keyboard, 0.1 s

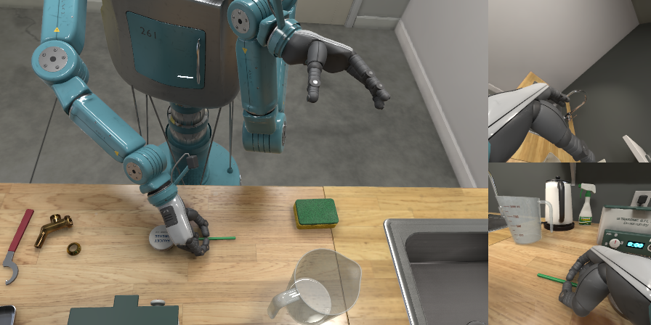R 0 807 335, 63 78 -1, 3 -3 -100, 0, tips 18 35 107, 19 53 108, 6 45 66. L 196 394 401, 19 4 -98, -97 -13 -19, 96, tips 15 12 123, 21 -106 124, 4 -106 125. Camera 1706, 8 82 56, 99 -10 0

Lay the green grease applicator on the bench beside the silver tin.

R> r7 z3 thumb 0 -2 0 index 0 3 0 middle 0 -1 1
